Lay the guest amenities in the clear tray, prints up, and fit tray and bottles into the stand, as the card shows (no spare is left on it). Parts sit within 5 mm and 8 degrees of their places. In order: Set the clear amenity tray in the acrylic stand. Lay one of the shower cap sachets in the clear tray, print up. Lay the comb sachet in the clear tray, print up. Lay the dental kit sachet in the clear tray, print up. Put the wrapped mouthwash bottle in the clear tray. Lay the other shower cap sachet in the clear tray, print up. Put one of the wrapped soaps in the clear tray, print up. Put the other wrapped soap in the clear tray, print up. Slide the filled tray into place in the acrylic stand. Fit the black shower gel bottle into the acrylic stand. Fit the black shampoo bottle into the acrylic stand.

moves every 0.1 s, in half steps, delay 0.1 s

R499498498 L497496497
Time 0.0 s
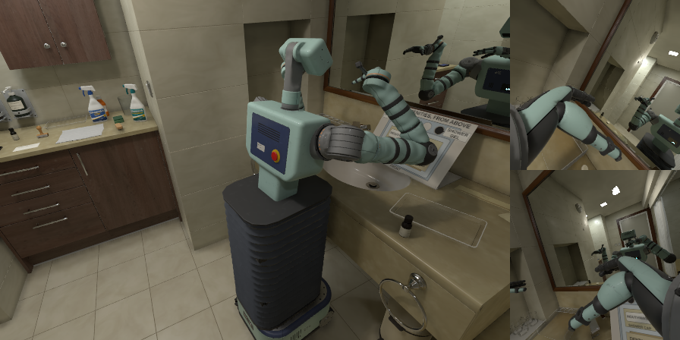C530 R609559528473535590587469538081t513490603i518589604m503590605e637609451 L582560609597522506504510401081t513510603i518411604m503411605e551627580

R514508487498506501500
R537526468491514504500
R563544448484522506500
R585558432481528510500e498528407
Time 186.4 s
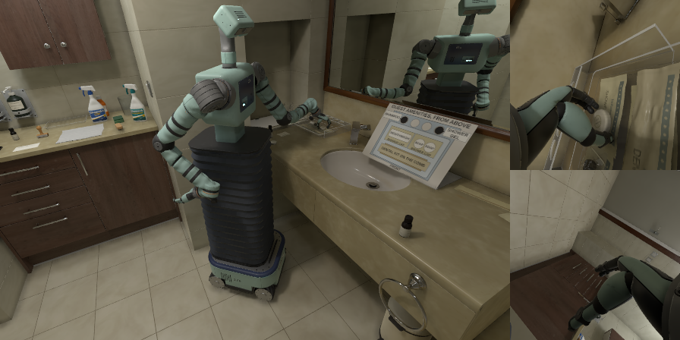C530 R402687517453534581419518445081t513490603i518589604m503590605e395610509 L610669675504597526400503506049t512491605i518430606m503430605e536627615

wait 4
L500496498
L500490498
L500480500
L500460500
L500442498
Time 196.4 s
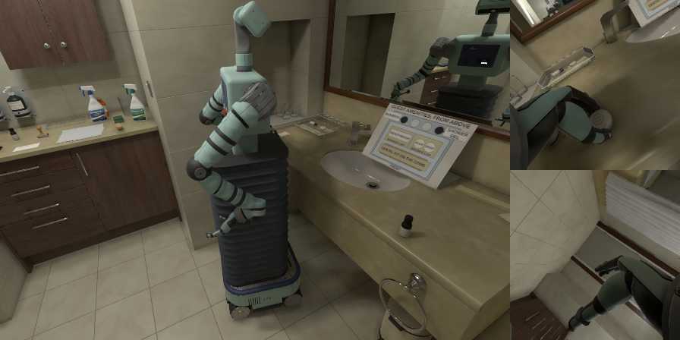C530 R447687458418534547457518412081t513490603i518589604m503590605e446610448 L521671631519595475411506455036t513486605i518437606m503437606e427615604

L504500499
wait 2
L502486499
L504470501
L508454502e496492509
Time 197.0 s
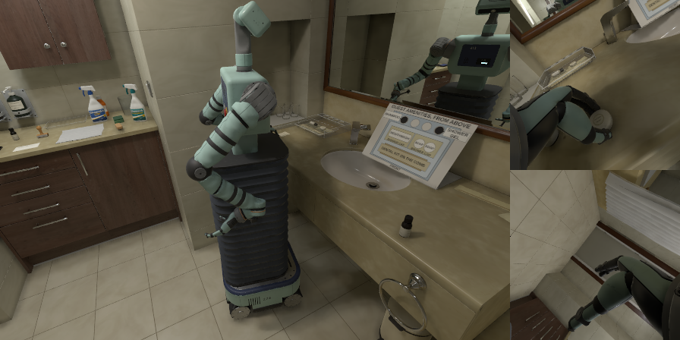C530 R447687458418534547457518412081t513490603i518589604m503590605e446610448 L521670631519595475411506455036t513486605i518437606m503437606e427615604

L519446505500498500500e505498514
L550460516500492500500e534522521
L582480529500488500500e567546527
L597492534500486500500e586554528
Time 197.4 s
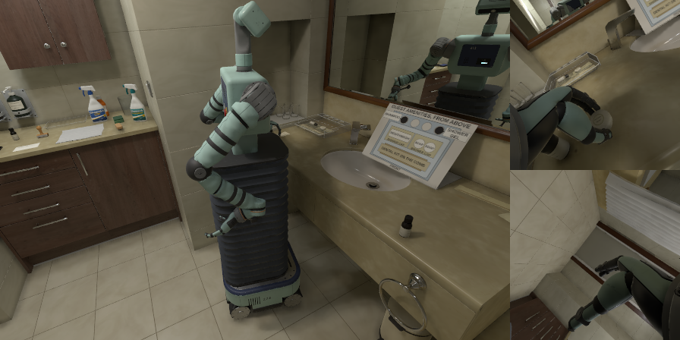C530 R447687458419534547457518412081t513490603i518589604m503590605e446610448 L527661633520595476412506452036t513486605i518437606m503437606e430616607

L599494535500484500500e593550525
L599496535500484500500e596544522
L597496534502484500500
L597494534502484500500
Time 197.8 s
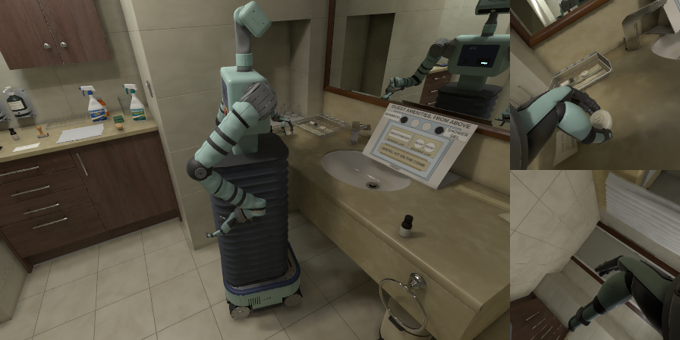C530 R447687458418534547457518412081t513490603i518589604m503590605e446610448 L548660641522595477418505443036t513486605i518437606m503437606e451627613

L597494534502484500500
L599496535500484500500
L599498535500484498500
L599496533502484499500
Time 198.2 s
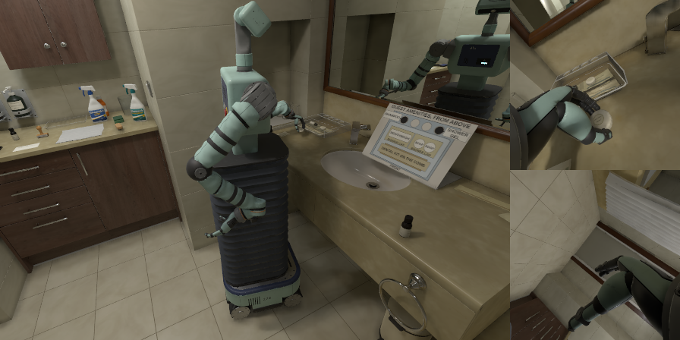C530 R447687458418534547457518412081t513490603i518589604m503590605e446610448 L569659649524595480426505433036t513486605i518437606m503437606e473631618

L597496532502484500500
L597496534502484500500
L597496534502484500500
L597496534502484499500
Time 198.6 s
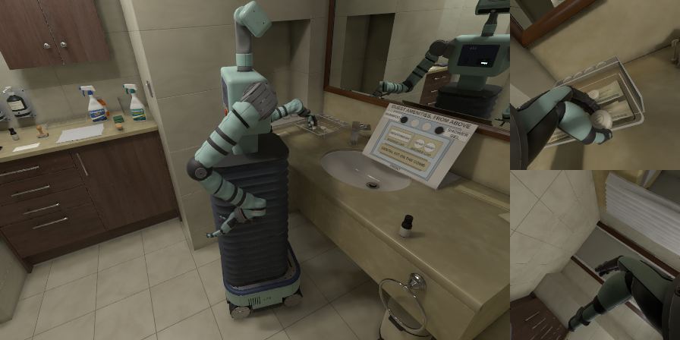C530 R447687458418534547457518412081t513490603i518589604m503590605e446610448 L591659657527595483434505425036t513486605i518437606m503437606e496629620

L595496532502484499500
L580496528502486500500
L559494521502488500500
L533496510
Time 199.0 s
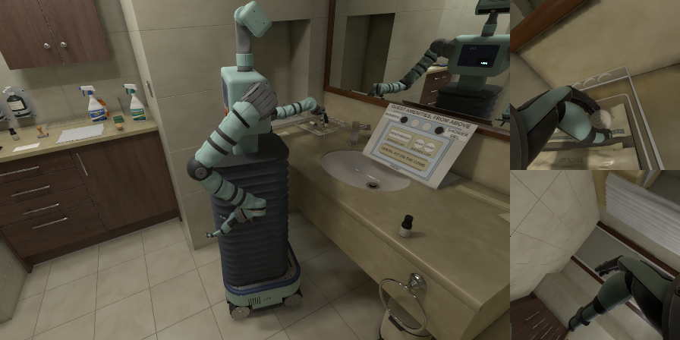C530 R448687458418534547457518412081t513490603i518589604m503590605e446610448 L611659664528595486443505418036t513486605i518437606m503437606e518620621

L510496502
hold
hold
hold
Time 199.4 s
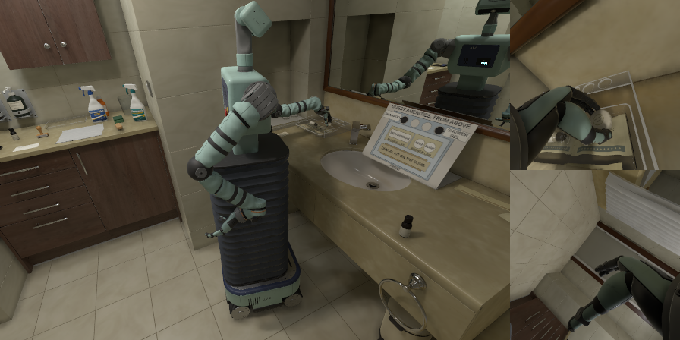C530 R448687458418534547457518412081t513490603i518589604m503590605e446610448 L616658666529595487445505416036t513486605i518437606m503437606e523616621

hold
L500510498
L500520498
L500526498
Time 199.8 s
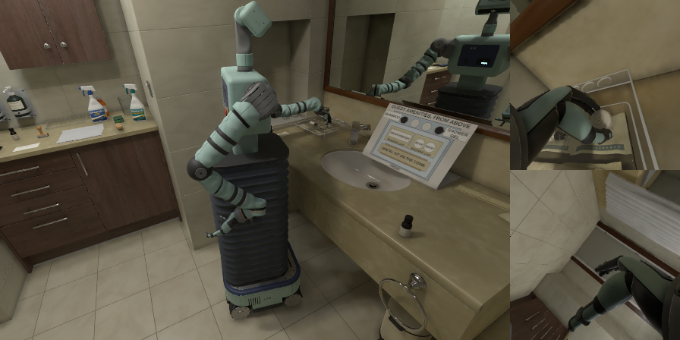C530 R448687458418534547457518412081t513490603i518589604m503590605e446610448 L616661666529595487445505417036t513486605i518437606m503437606e523616621

L499530498
L498526500
L500518500
L500510498
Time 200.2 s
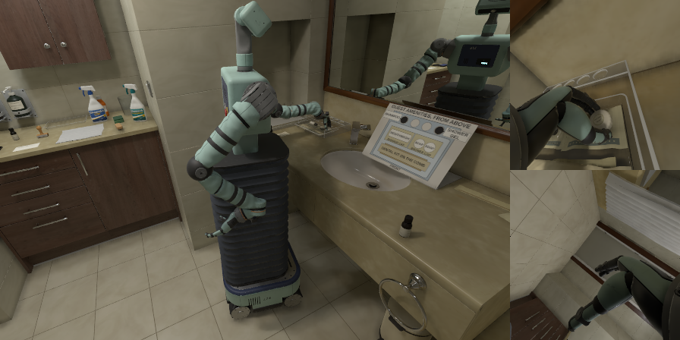C530 R448687458418534547457518412081t513490603i518589604m503590605e446610448 L616667666529595487445506417036t513486605i518437606m503437606e524616621

L500506498
L500502500
hold
Lt500490499i500506499
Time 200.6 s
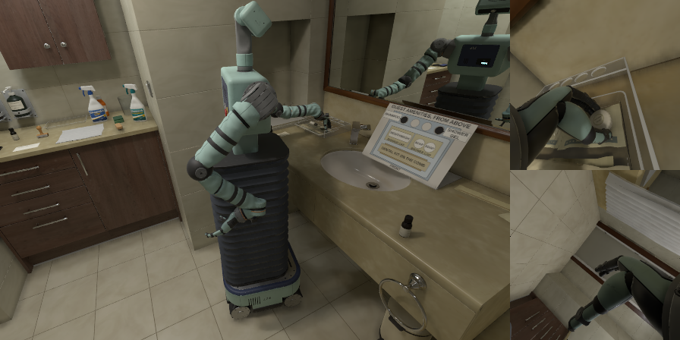C530 R448687458418534547457518412081t513490603i518589604m503590605e446610448 L616669666529595487445505417036t513486605i518437606m503437606e524616621

hold
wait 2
L498496500
hold
hold
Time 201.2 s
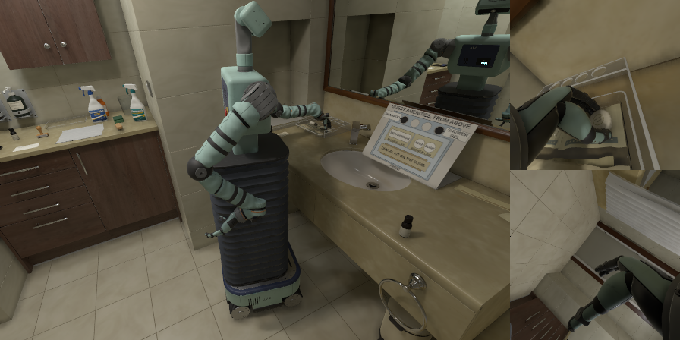C530 R448687458418534547457518412081t513490603i518589604m503590605e446610448 L616669666529595487445506417036t513486605i518437605m503437606e524616621

L499498498t500491498
Lt500496500i500503500m500502500
Lt500501500i500499500m500499500
hold
Lt500501500i500498500m500498500
Lt500502500i500498500m500498500
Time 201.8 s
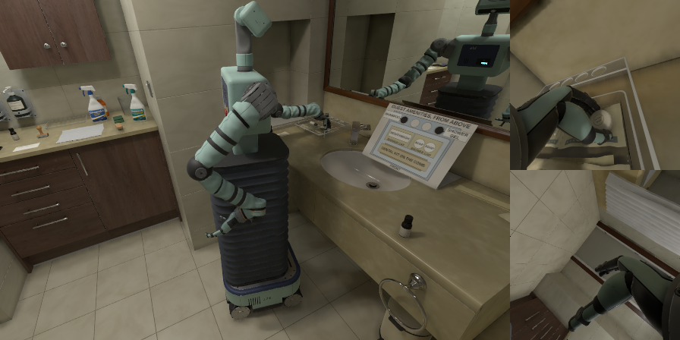C530 R448687458418534547457518412081t513490603i518589604m503590605e446610448 L615669666529595487445506417039t513487605i518436606m503436606e524616621

Lt500503500i500497500m500496500
Lt500505500i500495500m500495500
Lt500503500
hold
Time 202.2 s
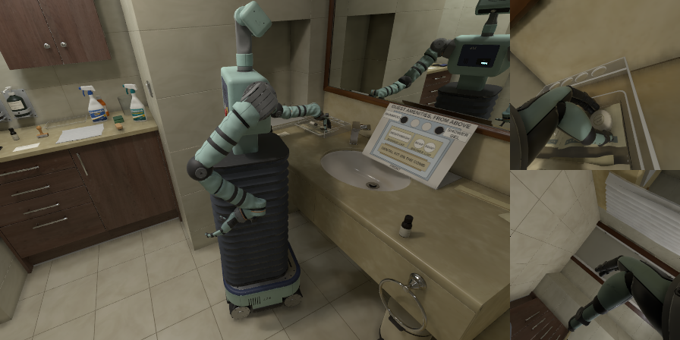C530 R448687458418534547457518412081t513490603i518589604m503590605e446610448 L615669666529595487445505417045t513490605i518433606m503432606e524616621

hold
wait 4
L500492500
L500486500
L498470500
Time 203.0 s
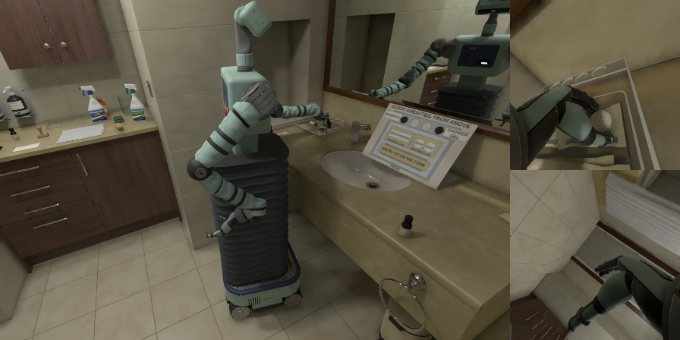C530 R448687458418534547457518412081t513490603i518589604m503590605e446610448 L615668666529595487445505417049t513491605i518430606m503430606e524616621

L499448498
L500438498
L500440498
L500460498
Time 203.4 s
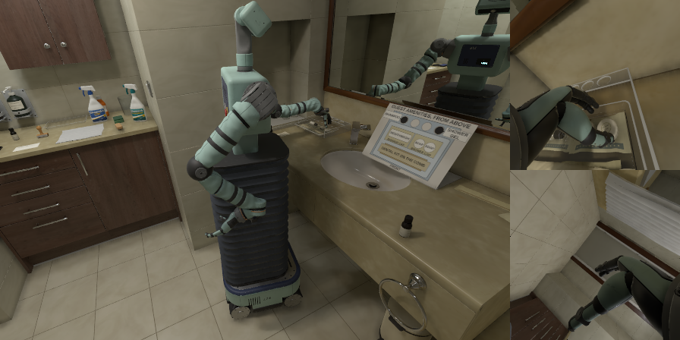C530 R448687458418534547457518412081t513490603i518589604m503590605e446610448 L615659666529595488445506416049t513491605i518430606m503430606e522617621

L500482500
hold
hold
hold
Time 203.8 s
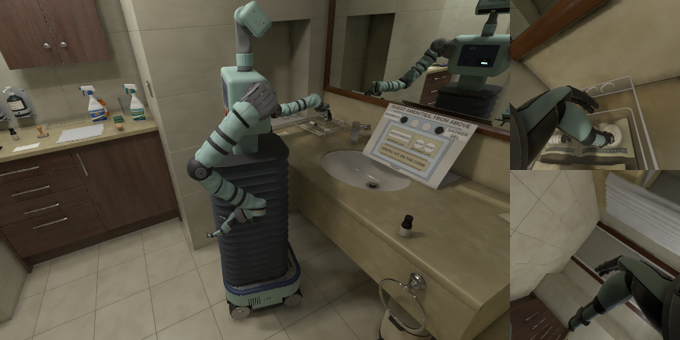C530 R448687458418534547457518412081t513490603i518589604m503590605e446610448 L615654666529595487445505416049t513491605i518430606m503430606e522617621

hold
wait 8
L499496498503504503500
L497492497508514508500
L495490495513526516500
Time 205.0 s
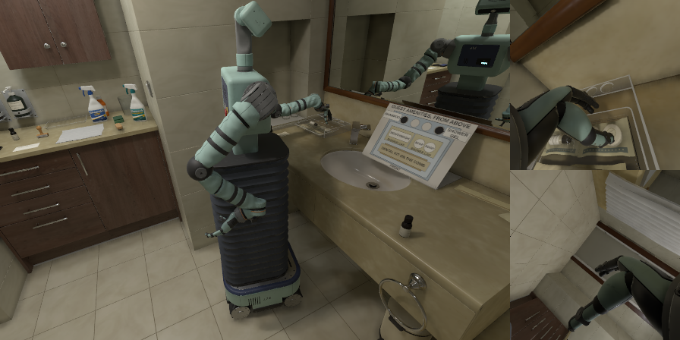C530 R448687458418534547457518412081t513490603i518589604m503590605e446610448 L615654666526596489443506418049t513491605i518430606m503430606e522617621

L493486494517538521500
L489484493522550528500
L483482492527562533500
L477480494530574536500
